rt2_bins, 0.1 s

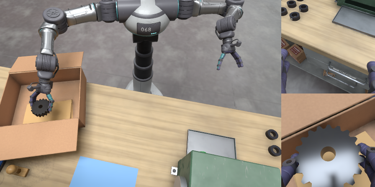R 454 -457 118, 68 -27 -68, -37 -93 0, 62, tips 0 -36 97, 8 37 97, -8 37 97. L 355 319 171, 81 7 -58, 8 -100 0, 83, tips 0 51 96, 8 -49 96, -8 -49 97. Camera 794 -112 743, -51 6 -86, 9 100 2

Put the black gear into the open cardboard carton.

0 128 128 114 128 128 128 111 128 128 128 128 128 128 128 128 128 128 128 128 128 128 128 0 128 128 128 128 128 128 128 128 128
